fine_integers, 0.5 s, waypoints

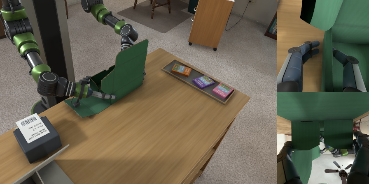R 513 -96 52, 1 90 -44, -100 -2 -6, 126, tips 0 -89 137, 12 84 140, -12 85 140. L 556 111 22, 70 -2 -71, -3 -100 0, 18, tips 0 18 143, 12 -17 146, -12 -17 145. Base. Camera 1101 -571 746, -45 57 -68, 73 68 9
51268,-9586,5250,-15702,14811,9153,12610,0,-8869,13695,1151,8382,14021,-1152,8466,14044,55588,11102,2181,28932,-487,11884,1765,0,1788,14266,1151,-1723,14576,-1152,-1651,14465,0,0,0

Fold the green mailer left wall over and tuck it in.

51278,-9546,5162,-15749,14772,9122,12610,0,-8358,13903,1151,8302,14080,-1151,8426,14080,55711,10849,2749,29214,132,12818,3302,0,2761,14583,1152,-2056,14659,-1152,-2156,14623,3,1,0
